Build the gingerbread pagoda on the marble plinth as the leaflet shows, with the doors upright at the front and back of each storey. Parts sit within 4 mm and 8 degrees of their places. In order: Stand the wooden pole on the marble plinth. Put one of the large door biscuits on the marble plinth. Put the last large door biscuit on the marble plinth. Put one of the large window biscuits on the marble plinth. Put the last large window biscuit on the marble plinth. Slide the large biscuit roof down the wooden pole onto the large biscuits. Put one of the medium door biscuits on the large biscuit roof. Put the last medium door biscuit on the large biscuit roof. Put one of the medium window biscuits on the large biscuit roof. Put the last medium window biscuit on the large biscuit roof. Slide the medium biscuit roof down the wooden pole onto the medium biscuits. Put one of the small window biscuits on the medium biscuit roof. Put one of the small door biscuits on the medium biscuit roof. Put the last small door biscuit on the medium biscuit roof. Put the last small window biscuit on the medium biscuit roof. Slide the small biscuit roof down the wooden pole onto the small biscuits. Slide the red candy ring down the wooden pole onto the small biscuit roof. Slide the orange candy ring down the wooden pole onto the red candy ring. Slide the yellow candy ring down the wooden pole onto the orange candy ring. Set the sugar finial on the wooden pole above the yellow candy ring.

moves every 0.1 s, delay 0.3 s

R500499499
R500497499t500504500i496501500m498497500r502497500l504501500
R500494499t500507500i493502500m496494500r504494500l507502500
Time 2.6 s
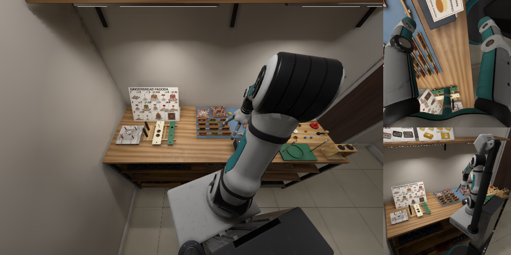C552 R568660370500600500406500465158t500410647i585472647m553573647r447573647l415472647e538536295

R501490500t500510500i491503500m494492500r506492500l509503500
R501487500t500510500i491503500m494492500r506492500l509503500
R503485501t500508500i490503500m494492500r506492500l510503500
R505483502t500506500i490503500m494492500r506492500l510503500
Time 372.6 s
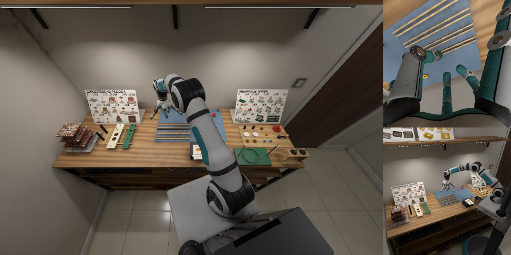C552 R447679420499600502481498598040t500472646i612464630m516522646r484523646l388464629e493573337

hold
hold
hold
hold
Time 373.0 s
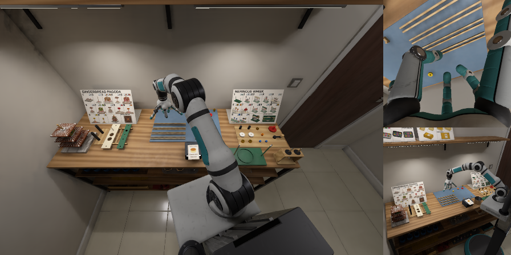C553 R448679420499600502481498598040t500472646i612464630m516522646r484523646l388464629e493573337

hold
R502500499
R501505499e499508501
R501513499e499517501
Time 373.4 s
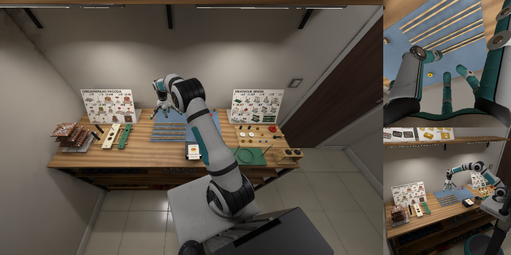C552 R448679420499600502481498598040t500472646i612464630m516522646r484523646l388464629e494573337

R501521499e499523501
R502525500e499525502
R502525500e499525502
R502522499e499524501
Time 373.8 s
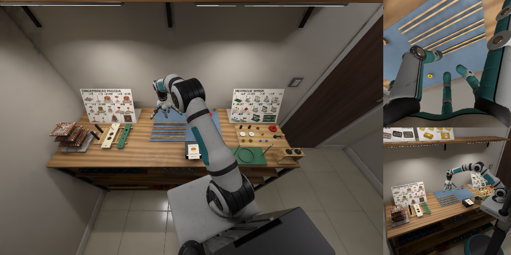C552 R448679420499600502481498598040t500472646i612464630m516522646r484523646l388464629e494574337

R501520499e499523500
R501516499e500521500
R501509499e500516499
hold
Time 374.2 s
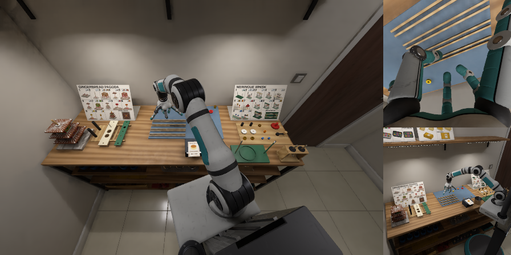C552 R448681420499600502481498598040t500472646i612464630m516522646r484523646l388464629e493574338

hold
hold
hold
R502498500t500499501m501501501r499501501
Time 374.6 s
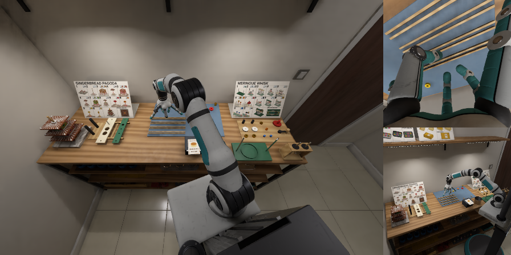C553 R448678419499600502481498598040t500472646i612464630m516522646r484523646l388464629e494573337

R505488501500497500500t500495501m503504501r497504501
R511478503501494500500t500494500m503505500r497505500
R527474510
R544477517
